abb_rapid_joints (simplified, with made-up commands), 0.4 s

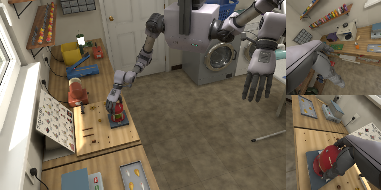R joints -18 23 117 14 -62 12, 393 -361 131, 0 -1 -100, 100 -1 0, 91, tips 15 -5 124, 25 99 125, 5 102 125, -15 98 122, -38 94 107. L joints -23 142 75 -27 43 166, 592 425 635, 0 0 -100, -100 0 0, 96, tips 15 12 123, 26 -105 124, 5 -106 125, -16 -106 122, -40 -102 103. Torso joints 754. Base. Camera 1357 447 1127, -69 -42 -59, -48 88 -7
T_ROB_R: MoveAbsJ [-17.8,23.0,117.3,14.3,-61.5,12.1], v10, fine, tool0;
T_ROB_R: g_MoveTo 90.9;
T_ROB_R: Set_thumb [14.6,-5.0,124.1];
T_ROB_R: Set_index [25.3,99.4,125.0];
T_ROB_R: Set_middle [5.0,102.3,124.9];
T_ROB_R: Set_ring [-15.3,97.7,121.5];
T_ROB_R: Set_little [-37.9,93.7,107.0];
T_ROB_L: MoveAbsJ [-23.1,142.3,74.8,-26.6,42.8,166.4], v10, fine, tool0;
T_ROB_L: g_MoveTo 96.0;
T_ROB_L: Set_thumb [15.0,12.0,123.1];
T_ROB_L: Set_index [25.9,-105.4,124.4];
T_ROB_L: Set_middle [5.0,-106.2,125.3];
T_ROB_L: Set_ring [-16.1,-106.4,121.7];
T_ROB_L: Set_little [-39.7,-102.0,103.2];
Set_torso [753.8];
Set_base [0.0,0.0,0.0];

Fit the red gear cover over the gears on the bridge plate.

T_ROB_R: MoveAbsJ [-17.8,22.7,117.3,13.8,-61.4,12.6], v10, fine, tool0;
T_ROB_R: g_MoveTo 91.9;
T_ROB_R: Set_thumb [14.7,-6.2,124.1];
T_ROB_R: Set_index [25.4,100.0,125.0];
T_ROB_R: Set_middle [5.0,103.4,125.0];
T_ROB_R: Set_ring [-15.4,98.8,121.6];
T_ROB_R: Set_little [-38.1,94.5,106.8];
Set_base [0.1,0.1,0.0];
